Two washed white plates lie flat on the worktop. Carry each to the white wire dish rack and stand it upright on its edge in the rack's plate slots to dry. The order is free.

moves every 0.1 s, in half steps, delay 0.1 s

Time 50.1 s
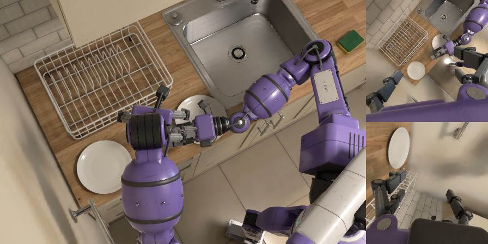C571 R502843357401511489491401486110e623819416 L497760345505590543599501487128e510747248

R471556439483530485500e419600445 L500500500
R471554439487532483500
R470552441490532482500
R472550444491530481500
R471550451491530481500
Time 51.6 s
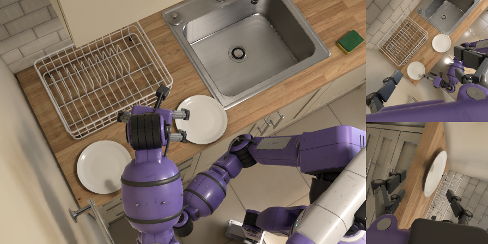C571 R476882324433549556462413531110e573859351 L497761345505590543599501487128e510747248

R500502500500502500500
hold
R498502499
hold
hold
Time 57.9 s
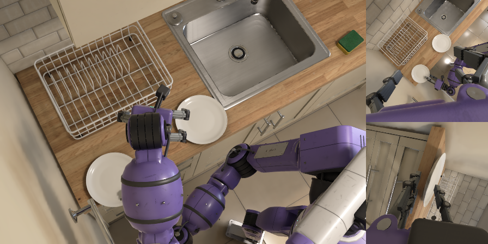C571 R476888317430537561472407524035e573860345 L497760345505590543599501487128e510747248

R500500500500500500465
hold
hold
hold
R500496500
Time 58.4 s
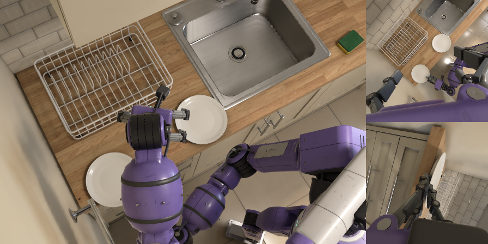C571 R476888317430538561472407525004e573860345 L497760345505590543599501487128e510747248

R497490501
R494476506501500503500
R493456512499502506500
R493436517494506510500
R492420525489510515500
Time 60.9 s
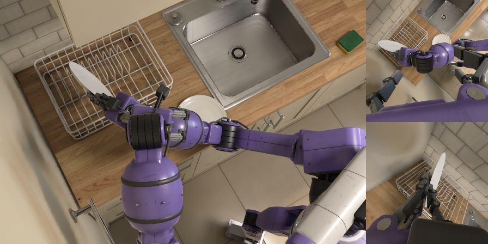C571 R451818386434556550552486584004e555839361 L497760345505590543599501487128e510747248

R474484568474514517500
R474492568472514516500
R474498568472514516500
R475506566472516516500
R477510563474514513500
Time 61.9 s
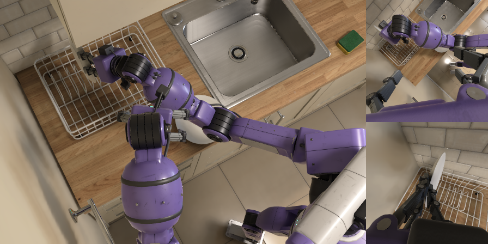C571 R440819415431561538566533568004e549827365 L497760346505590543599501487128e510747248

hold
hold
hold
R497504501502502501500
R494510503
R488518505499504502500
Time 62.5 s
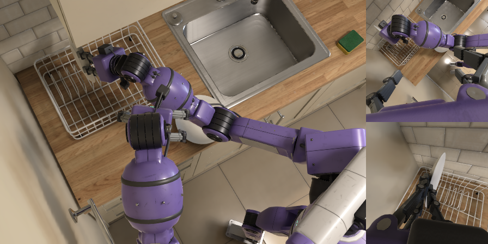C571 R439820415431562538567533567004e549827365 L497760345505590543599501487128e510747248

R487526506498504503500
R491536504
R497542501
R503544499
R506544501
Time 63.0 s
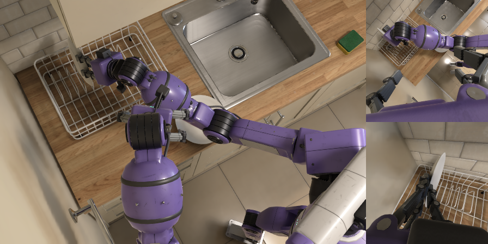C571 R437831416431561539567534565004e550830364 L497761346505590543599501487128e510747248

R505544503500502500500
R502542501
R501538498
R499534497
R498526499
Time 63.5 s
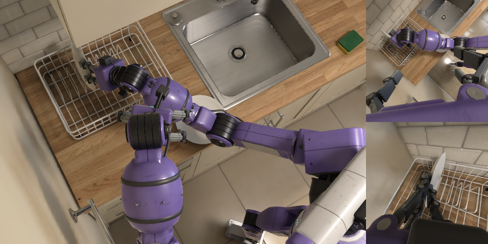C571 R438842417432562539568534565004e553834363 L497760345505590543599501487128e510747248

R498516499
R501510498
R503506499
hold
hold
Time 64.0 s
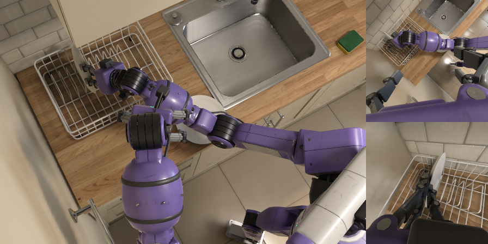C571 R438845416431561539568534565004e554836363 L497760345505590543599501487128e510747248

hold
R500504500498500499540
R500504500498500499540
R500504500501500498540
R500502500501500498540
R498498499500500500540
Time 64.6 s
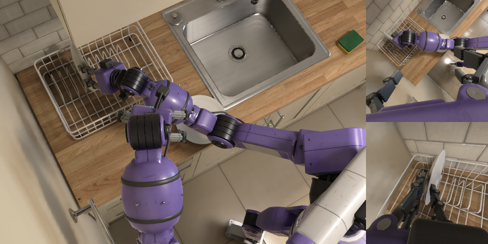C571 R438846416432562539568534565038e554836363 L497761346505590543599501487128e510747248

R500498500499500502537
hold
hold
hold
hold
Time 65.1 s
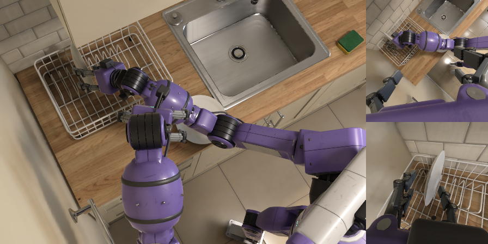C571 R438845417431561539568535565075e554836363 L497760345505590543599501487128e510747248

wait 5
R500498500
R503494499
R506490497
R515480490
R525468485
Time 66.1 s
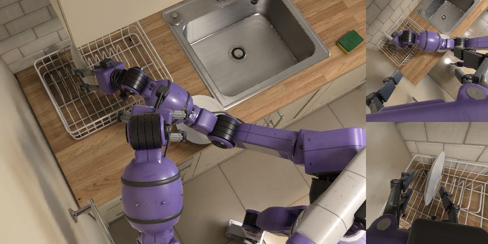C571 R439844416431561539568535565075e554837362 L497760345505590543599501487128e510747248

R535460479504498498500
R547464472508496495500
R558478464512494491500
R568492456520492486500
R576508450524490484500
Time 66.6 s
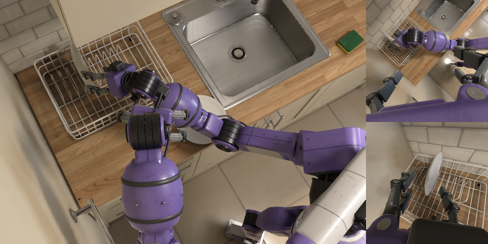C571 R451835408433561541567526570075e561845361 L497760345505590543599501487128e510747248

R581518445527488481500
R583524446528486480500
R583528446528486480500
R583532449527488481500e569544506
R584532452527488481500e570540507
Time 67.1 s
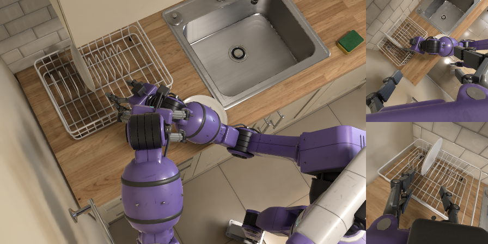C571 R473841394437560549560496580075e578859360 L497760345505590543599501487128e510747248

R582534455527486478500e570534507
R581536457527486478500
R583536458528488480500
R583538458528488480500
R581536457527488478500
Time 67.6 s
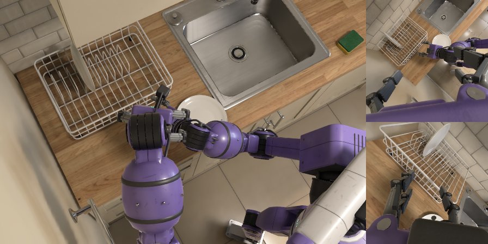C571 R496850382441557557546465582075e598868361 L497761345505590543599501487128e510747248

R581534457527488478500
R583534458527488478500e571510514
R583534458527488478500e569506517
R582532460525488477500e568506507
R581534462525488477500e575516475
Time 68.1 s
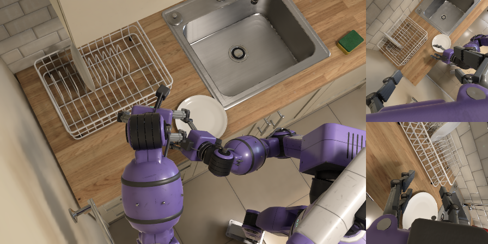C571 R518858370445553565528439574075e618870364 L497760345505590543599501487128e510747248

R580534466525490477500e585522446
R580536470526492476500e590518437
R573532478526492476500e586506456
R568536487526492476500e583498465
R560540496527492474500e577494476
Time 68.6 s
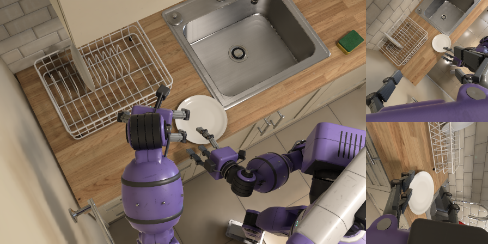C571 R539867362449548572506419558075e641873352 L497760345505590543599501487128e510747248

R555542502527492474500
R549536508523494476500
R542534511519496479500
R532528509516496484500
R519518507511498490500
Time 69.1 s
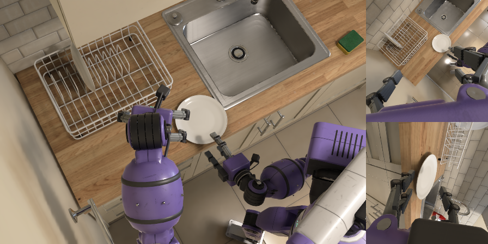C571 R553877364454542579484409539075e654870354 L497760345505590543599501487128e510747248

R510510503
R503504502501500498500
R500500500501500498500
R500500500
hold
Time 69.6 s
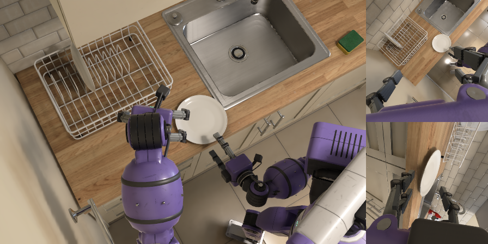C571 R555879364455540580480408535075e655869354 L497760345505590543599501487128e510747248

hold
hold
R497510505495500497500
R494522510488500493500
R489536515481500489500
R488546516477500489500
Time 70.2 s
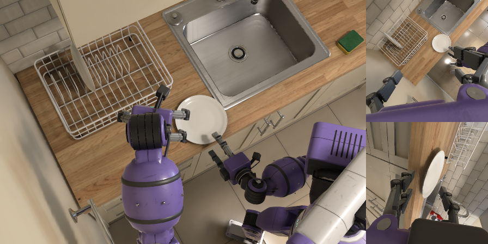C571 R553884366458549576476413542075e655869355 L497760345505590543599501487128e510747248

R492546514482500492500
R496540507490500494500e499498509
R500532500495500497500
R504522493497500498500
R511512481
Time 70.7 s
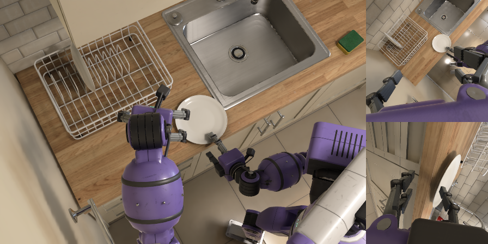C571 R553894368460558571472419551075e654869355 L497760345505590543599501487128e510747248

R516504472
R521500464
R525502457
R523502458
R520500463500500500500
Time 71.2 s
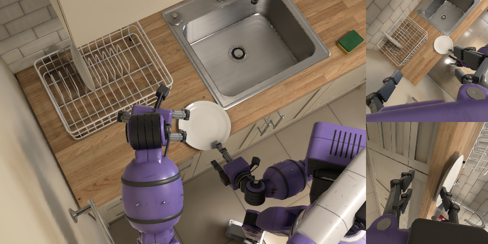C571 R558894358460558571472419551075e658869350 L497760345505590543599501487128e510747248

R511492481505500503500
R499484502510500506500
R487478522519500511500
R481476533524500514500
R484480528523498511500
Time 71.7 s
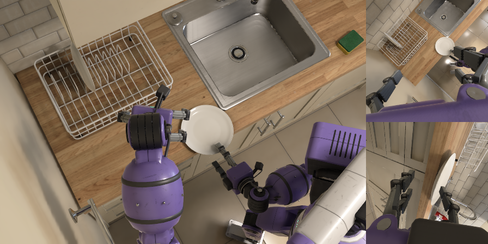C571 R557890360456545578479411540075e658869351 L497760345505590543599501487128e510747248

R489486519517500507500
R495492509507500504500
R498496503
R502500501502500501500
Re498500508
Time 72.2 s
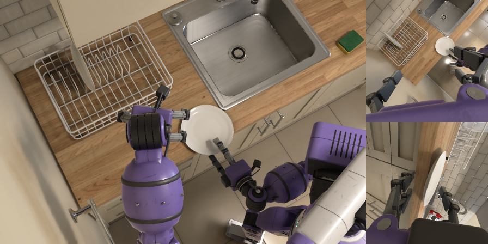C571 R555888362455537581482407532075e658869353 L497760345505590543599501487128e510747248

R500500500500500500500
hold
R499498502500500500460
R500500500500500500460
R500502500500500500460
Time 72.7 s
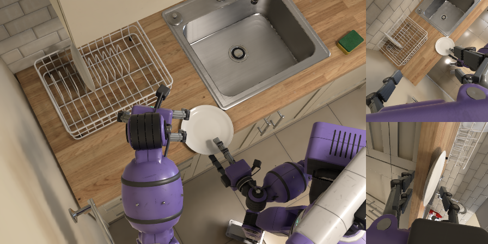C571 R556887363454537581482407532074e657869354 L497760345505590543599501487128e510747248

hold
R500500500500500500460
R500500500500500500460
R500500500500500500466
hold
hold
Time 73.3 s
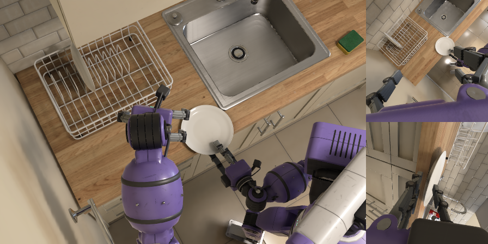C571 R555888363454537581482407532035e657869354 L497760345505590543599501487128e510747248

hold
hold
hold
hold
hold
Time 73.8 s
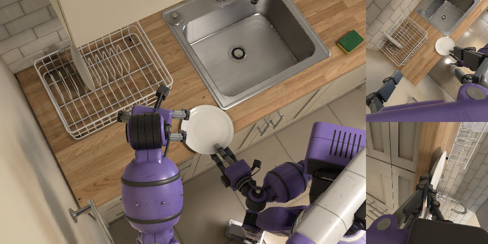C571 R555888363454537581482407532003e657869353 L497760345505590543599501487128e510747248

hold
R499492502
R498484503
R492468509500502504500
R485452514499504506500
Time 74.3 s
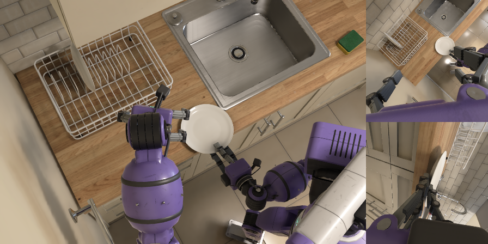C571 R555884364455538581483408534003e657869354 L497760345505590543599501487128e510747248

R474434520497506512500
R464424525495510516500
R456418527491512520500e437516497
R450416531489512523500e432520478
R446416533489512523500e428522460
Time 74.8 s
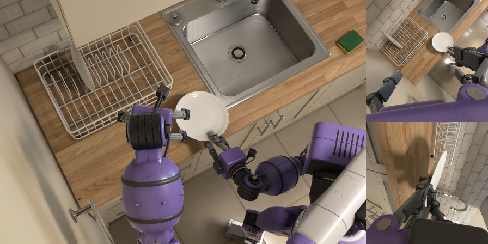C571 R544864371457539581499410543003e643873351 L497760346504590543599501487128e511747248

R445422535489512523500e416518469
R439422536487510527500
R436426539483510525500
R433430542480508526500
R431436543480508526500
